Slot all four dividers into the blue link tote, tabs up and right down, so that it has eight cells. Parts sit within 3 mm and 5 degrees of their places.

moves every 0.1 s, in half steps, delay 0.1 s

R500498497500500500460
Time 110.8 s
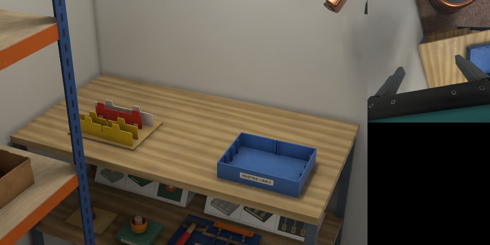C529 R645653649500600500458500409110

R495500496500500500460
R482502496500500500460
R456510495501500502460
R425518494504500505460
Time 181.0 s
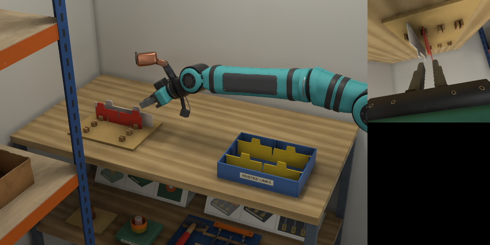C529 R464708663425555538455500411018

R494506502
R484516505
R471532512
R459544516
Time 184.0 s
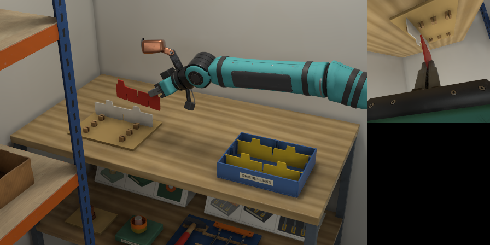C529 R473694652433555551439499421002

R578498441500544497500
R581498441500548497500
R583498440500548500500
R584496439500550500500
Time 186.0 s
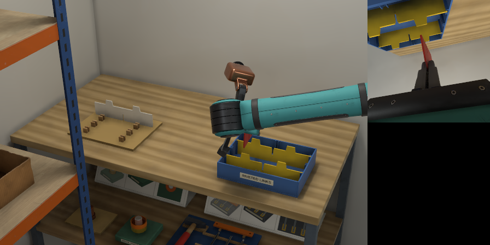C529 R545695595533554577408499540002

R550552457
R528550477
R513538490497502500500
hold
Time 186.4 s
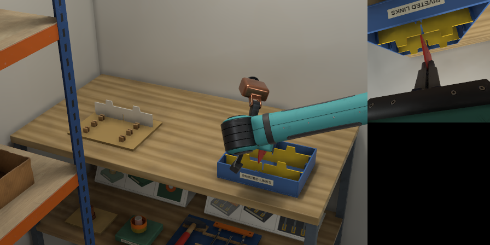C529 R554704588537554575410500544002

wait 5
R503498500
hold
hold
R503500500
R500504500
R497508500501500502500
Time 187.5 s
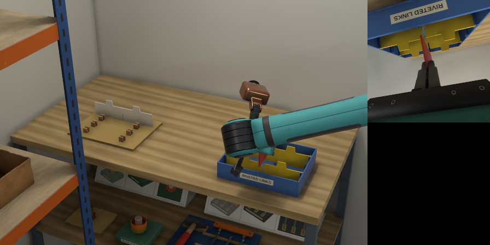C529 R554705588537555575410500545002

R497510500
R500512500
R503512500
R503512500
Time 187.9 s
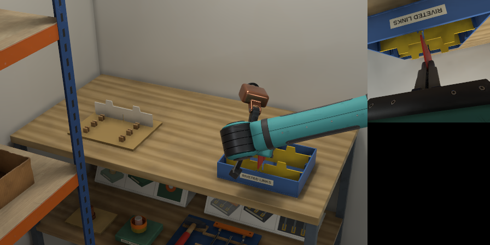C529 R553707588537555575411500545002

R503510500
R502510499
R502510499
R503512500
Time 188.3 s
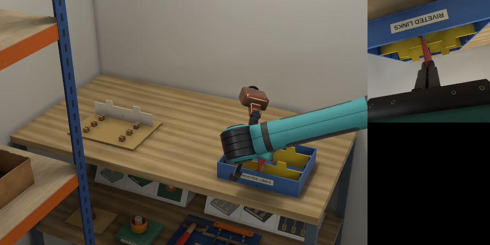C529 R553709588537555575410499545002

R503512500
R503512500
R503512500
R503512500
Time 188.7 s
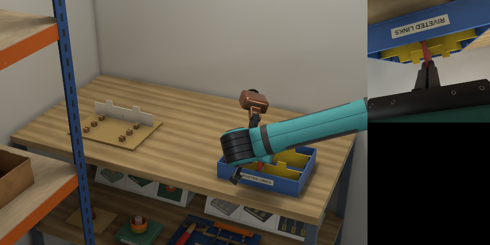C529 R553711588537555575410499545002

R503512500
R503512500
R503512500
R503512500
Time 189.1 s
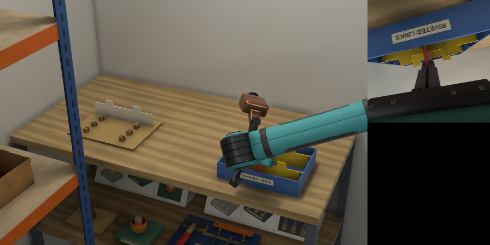C529 R553714588537555575410499545002

R503510500
R503510500
R503510500
R503512500
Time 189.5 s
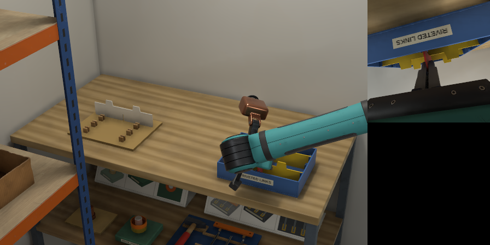C529 R553716588537555575410499545002

R503512500
R503512500
R503512500
R503512500
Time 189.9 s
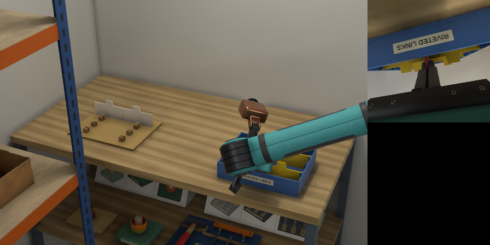C529 R553718588537555575410499545002

R502512499
R502510499
hold
R503498500
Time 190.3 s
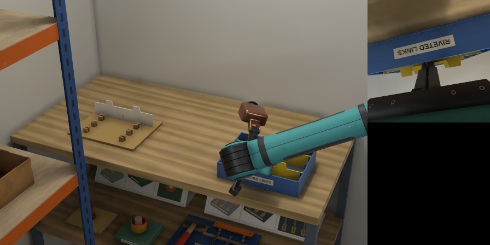C529 R553720588537554575411499545002

hold
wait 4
R503498500500500500529
hold
hold
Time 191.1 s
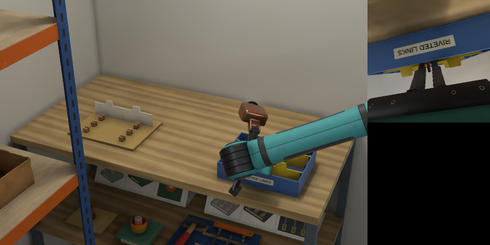C529 R553720588537554575410499545025

hold
R500496500498500501500
R500486500
R501470502
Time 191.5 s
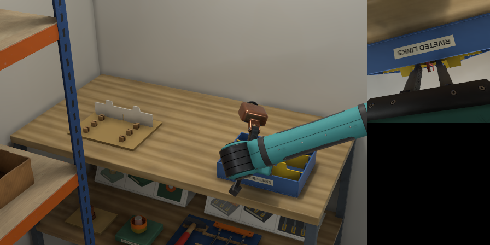C529 R553720588537555575410499545031

R501444504
R494424512
R473420531500494500500
R450430553500488500500
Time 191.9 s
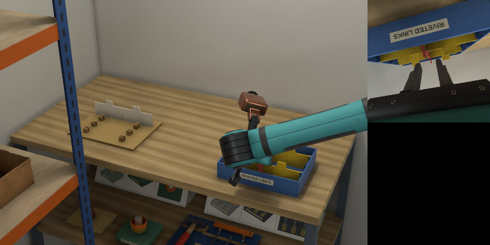C529 R552711589537555575410499545031

R428452574500478500500
R415472587500468500500
R414486588503458500500
R417492586503452500500
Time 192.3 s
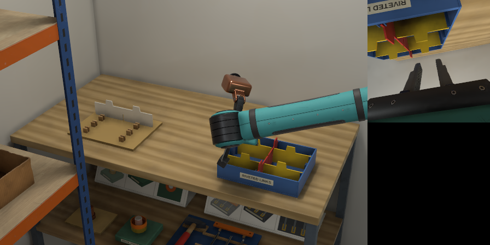C529 R540704601527556578405500533031

R421496578501450502500
R424496575501450502500
R421498572501450502500
R421498572501448502500
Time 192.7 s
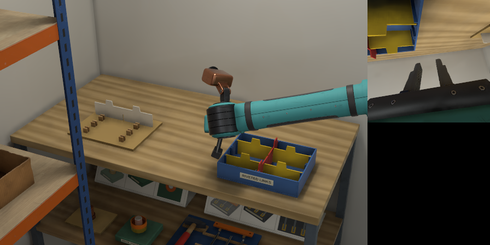C529 R527703614505555583400500506031

R420498570500448503500
R423498571500448503500
R422498569500450503500
R423498568501450504500
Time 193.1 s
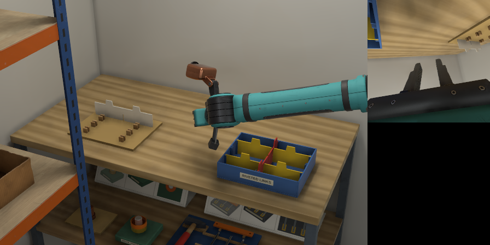C529 R513704626481556581403500477031

R423496568501450504500
R424498565501450502500
R424498565501448502500
R425498564501450502500
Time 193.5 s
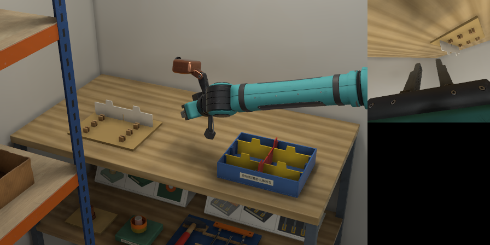C529 R500704638459556572413500451031

R429496561500452503500
R433496558500456503500
R440496553500458503500
R443496548500462503500
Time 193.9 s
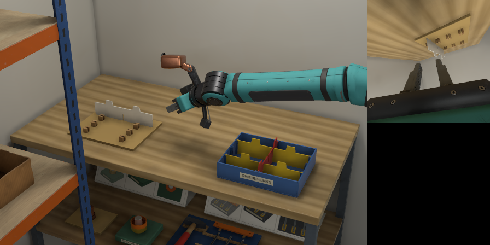C529 R488704648441556559429500429031

R445498549500466503500
R441500552500468503500
R435508559501470502500
R429512566501474502500
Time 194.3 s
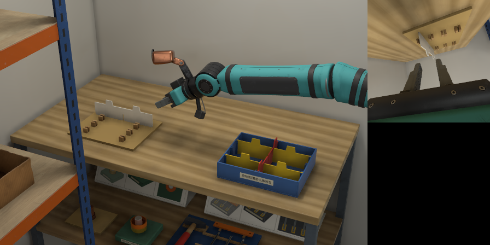C529 R478704657431556546445499417031

R433518563501480502500
R442520556
R460516540501494502500
R475510527
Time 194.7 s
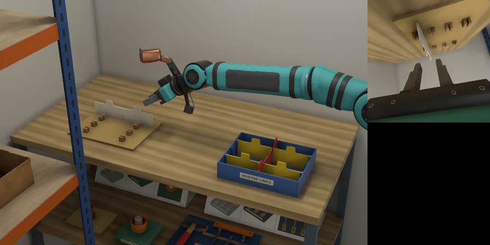C529 R467708668426556538454499411031

R487504512501498502500
hold
hold
R500498497
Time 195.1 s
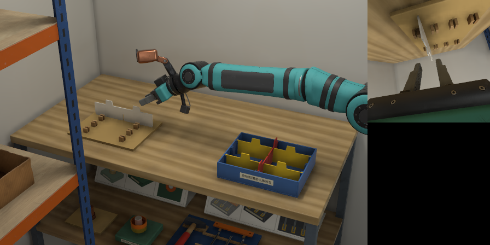C529 R464709670425555537455499411031

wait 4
R501496494
hold
hold
hold
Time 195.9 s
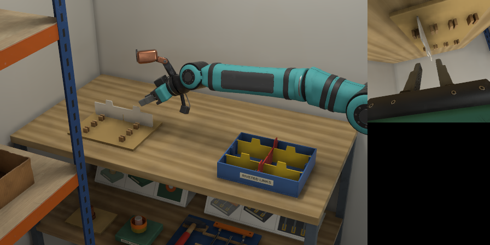C529 R464709670425555537455499411031

hold
R494504502
R486514508
R471532515
R460544520
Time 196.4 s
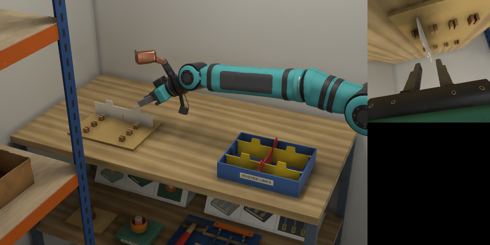C529 R463710671425555537455499411031

R458544521
R463538518
R474526512
R483516508
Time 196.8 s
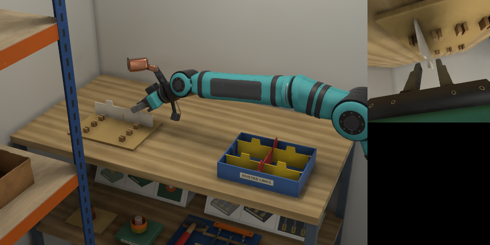C529 R456718675425555537455499411031

R492508503
hold
hold
R500496497500500500469
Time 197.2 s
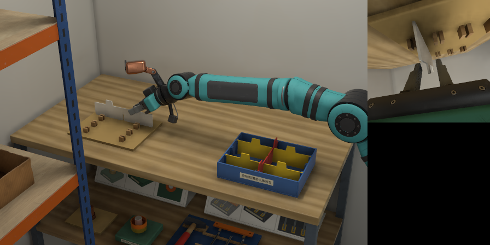C529 R454720675425555537455499411031

hold
hold
hold
hold
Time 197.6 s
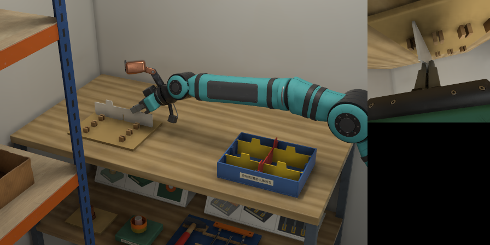C529 R454720675425555537455499411002

hold
R502484499
R502468499
R502434499
R505408496
R518392487
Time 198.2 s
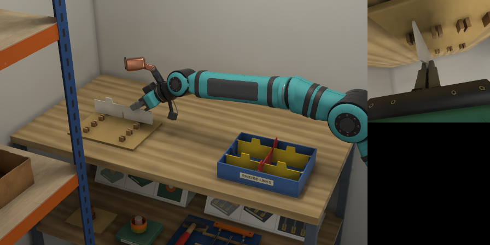C529 R454716675425555537455499411002

R535394473
R563410455
R587432436501500502500
R608460424
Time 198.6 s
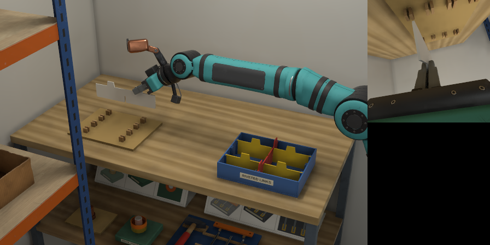C529 R459699672425555537455499411002

R616480418
R619492415
R619498415
R619498415
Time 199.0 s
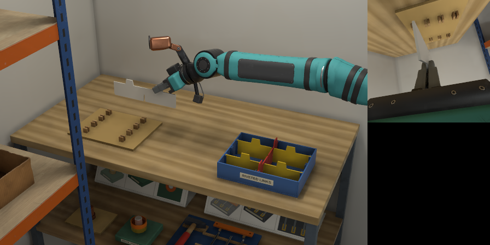C529 R477695659425554538455499411002

R619498415
R620498417
R620500417
R620500417
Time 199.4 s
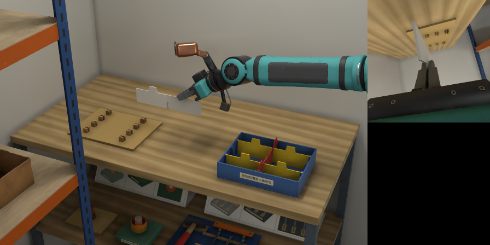C529 R500695644425554538455499411002

R619500415
R619498415
R620498417
R620498417
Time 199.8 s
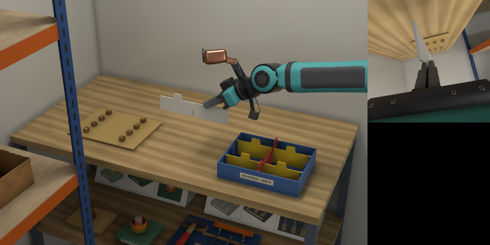C529 R517695631425554538455499411002

R620498417
R619498415502500499500
R620498417
R620500417
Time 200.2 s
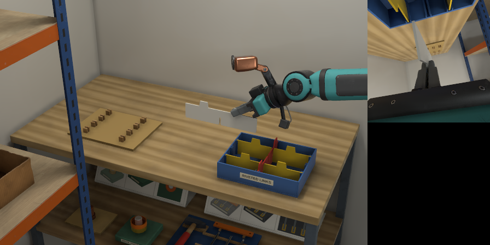C529 R539695615425554538455500411002

R618502418
R612512420
R605524426
R582542443
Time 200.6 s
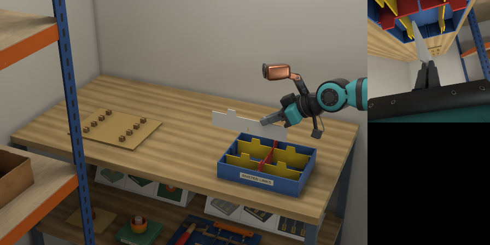C529 R557696603425554538455500411002

R557552459
R532550479
R514538489
R508520497
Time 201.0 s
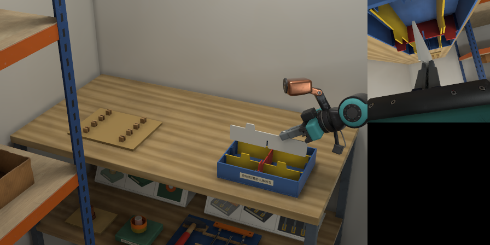C529 R568703595425554538455500411002

hold
hold
hold
hold
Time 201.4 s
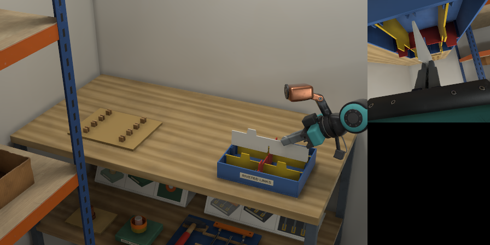C529 R569706595425554538455500411002

hold
hold
R500498500
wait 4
R503500500
R504504502498498501500
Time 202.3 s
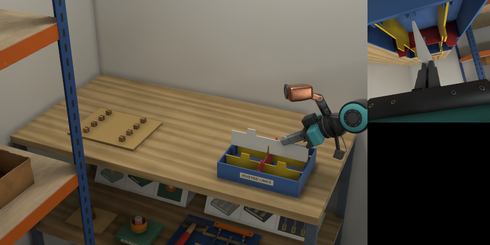C529 R569706595425554538455500411002

R502510503497498500500
R501512502
R502512499
R502512499
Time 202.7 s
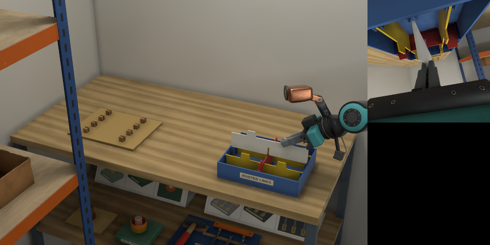C529 R569708596425555537455499410002

R502510499
R503512500
R502512499
R502512499
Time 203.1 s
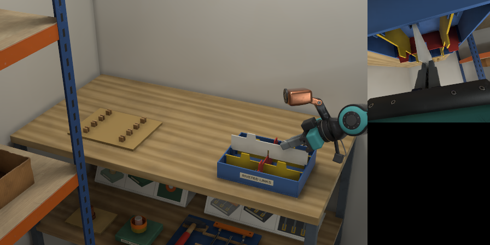C529 R569711596425555537455499411002

R502512499
R502512499
R502512499
R502510499
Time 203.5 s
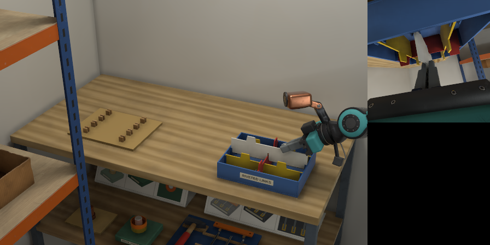C529 R569713596425555537455499411002

R502510499
R502510499
R502512499
R502512499
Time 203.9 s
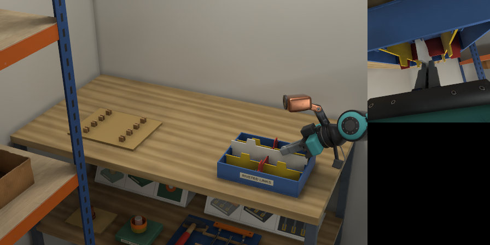C529 R569715596425555537455499411002

R502512499
R503512498
R502512499
R502512499
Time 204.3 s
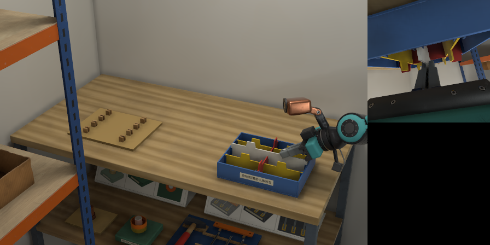C529 R569718596425555537455499411002

R502512499
R502512499
R502512499
R502512499
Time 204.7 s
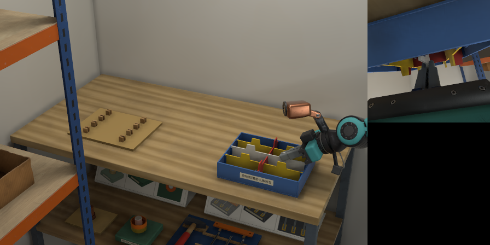C529 R569720596425555537455499411002

R502510499
hold
hold
R502498499
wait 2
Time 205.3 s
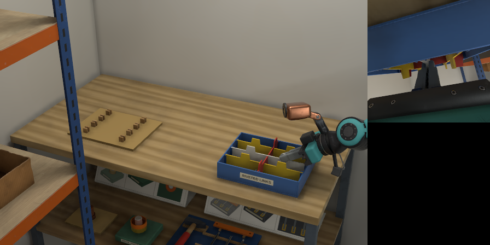C529 R569721596425555537455499411002

hold
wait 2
R502498499500500500529
hold
hold
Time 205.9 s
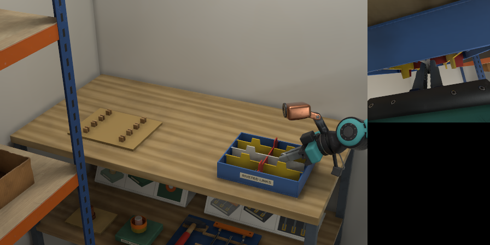C529 R569721596425555537455499410019

hold
R503494498
R505486496
R512472493
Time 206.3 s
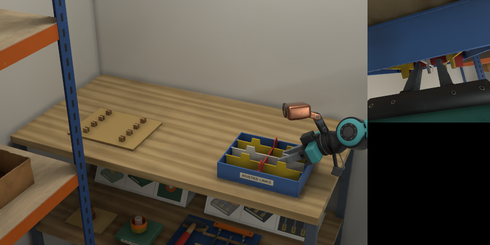C529 R569721596425555537455499410031

R522452489
R534434485
R548416477
R557412472
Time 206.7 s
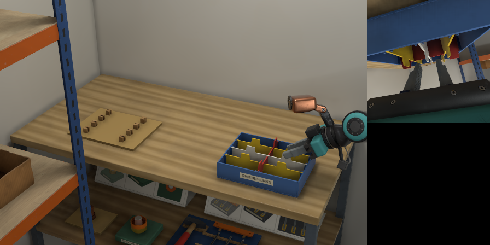C529 R573711593425555537456499410031

R563416467
R561428469500500500540
R555442473
R544456479
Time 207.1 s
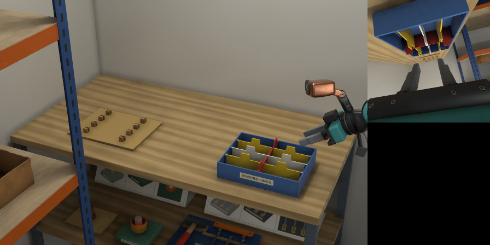C529 R582700589425555537455499410050

R532470483
R520480490
R511490494
hold
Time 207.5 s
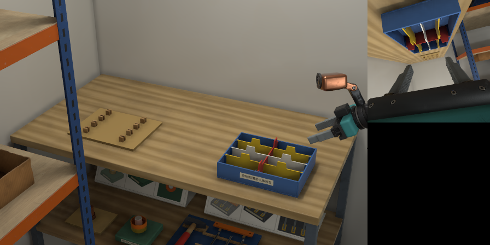C529 R588695586425555537455499410071

hold
hold
hold
hold
